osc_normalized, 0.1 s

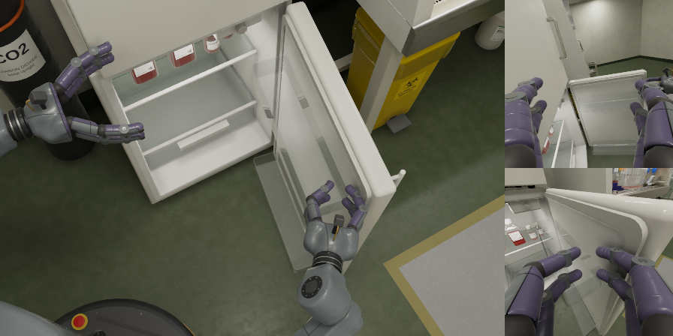R 574 -456 755, 94 5 -32, 5 -100 -1, 24, tips 22 -22 176, 22 21 175, -22 22 176, -22 -22 176. L 568 10 987, 65 -76 -7, -75 -62 -22, 151, tips 22 88 176, 22 -88 176, -22 -88 176, -22 88 176. Camera 94 -402 1839, 41 12 -90, 28 -96 -1

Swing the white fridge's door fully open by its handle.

[0.085, -0.126, 0.001, 0.001, 0.027, -0.061, 0.66, 0.000, 0.000, 0.000, 0.000, 0.000, 0.000, 0.000, 0.000, 0.000, 0.000, 0.000, 0.000, 0.000, 0.000, 0.000, 0.000, 0.000, 0.000, -1.00, 0.000, 0.000, 0.000, 0.000, 0.000, 0.000, 0.000, 0.000, 0.000, 0.000, 0.000, 0.000]
